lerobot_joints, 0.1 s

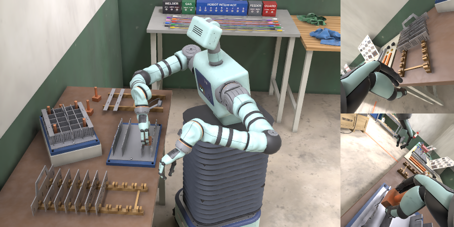R joints 90 12 -55 79 92 -81 40, 474 195 89, -11 5 -99, 41 91 1, 32, tips 12 16 104, 17 61 105, 3 61 105. L joints 0 86 23 115 88 -81 64, 479 471 114, 9 1 -100, -96 -25 -9, 14, tips 12 -26 105, 17 -52 106, 4 -53 106. Torso joints 179. Base. Camera 864 1588 1105, -29 -80 -52, -94 33 0
{"right_j1.pos": 90.5, "right_j2.pos": 11.7, "right_j3.pos": -54.6, "right_j4.pos": 79.3, "right_j5.pos": 92.4, "right_j6.pos": -80.6, "right_j7.pos": 39.6, "right_grip.pos": 40, "right_thumb_x.pos": 12.4, "right_thumb_y.pos": 16.2, "right_thumb_z.pos": 104.3, "right_index_x.pos": 17.1, "right_index_y.pos": 60.8, "right_index_z.pos": 105.3, "right_middle_x.pos": 3.1, "right_middle_y.pos": 61.4, "right_middle_z.pos": 105.0, "left_j1.pos": -0.2, "left_j2.pos": 86.5, "left_j3.pos": 23.5, "left_j4.pos": 115.0, "left_j5.pos": 88.4, "left_j6.pos": -81.0, "left_j7.pos": 64.2, "left_grip.pos": 18, "left_thumb_x.pos": 12.3, "left_thumb_y.pos": -25.9, "left_thumb_z.pos": 104.8, "left_index_x.pos": 17.3, "left_index_y.pos": -52.4, "left_index_z.pos": 105.5, "left_middle_x.pos": 3.6, "left_middle_y.pos": -52.9, "left_middle_z.pos": 105.5, "t1.pos": 179.3, "forward.pos": 0.0, "left.pos": 0.0, "turn_left.pos": 0.0}

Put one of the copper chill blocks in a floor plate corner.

{"right_j1.pos": 90.3, "right_j2.pos": 11.8, "right_j3.pos": -54.5, "right_j4.pos": 79.1, "right_j5.pos": 92.4, "right_j6.pos": -80.6, "right_j7.pos": 39.2, "right_grip.pos": 21, "right_thumb_x.pos": 13.9, "right_thumb_y.pos": 36.3, "right_thumb_z.pos": 99.2, "right_index_x.pos": 16.9, "right_index_y.pos": 47.4, "right_index_z.pos": 102.1, "right_middle_x.pos": 3.4, "right_middle_y.pos": 54.0, "right_middle_z.pos": 102.9, "left_j1.pos": -0.3, "left_j2.pos": 86.5, "left_j3.pos": 23.5, "left_j4.pos": 115.1, "left_j5.pos": 88.4, "left_j6.pos": -81.0, "left_j7.pos": 64.3, "left_grip.pos": 17, "left_thumb_x.pos": 12.4, "left_thumb_y.pos": -25.9, "left_thumb_z.pos": 104.9, "left_index_x.pos": 17.3, "left_index_y.pos": -52.3, "left_index_z.pos": 105.5, "left_middle_x.pos": 3.7, "left_middle_y.pos": -52.9, "left_middle_z.pos": 105.6, "t1.pos": 179.5, "forward.pos": 0.1, "left.pos": -0.1, "turn_left.pos": 0.0}
